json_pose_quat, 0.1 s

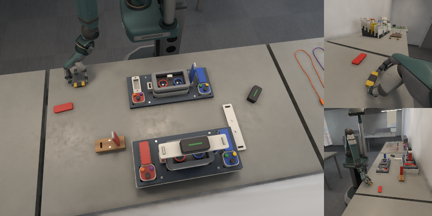R 406 359 15, -2 63 -78, 100 4 1, 31, tips 15 13 124, 15 74 125, 7 44 65. Base. Camera 139 894 826, -10 -38 -92, -98 20 3
{"arm": {"position": [0.406, 0.359, 0.015], "rotation": [0.237, -0.651, -0.681, -0.235], "gripper": 0.031, "thumb": [0.015, 0.013, 0.124], "index": [0.015, 0.074, 0.125], "middle": [0.007, 0.044, 0.065]}, "base": [0.000, 0.000, 0.000]}

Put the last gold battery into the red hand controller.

{"arm": {"position": [0.407, 0.360, 0.016], "rotation": [0.205, -0.635, -0.720, -0.191], "gripper": 0.016, "thumb": [0.015, 0.017, 0.124], "index": [0.016, 0.069, 0.125], "middle": [0.007, 0.044, 0.066]}}
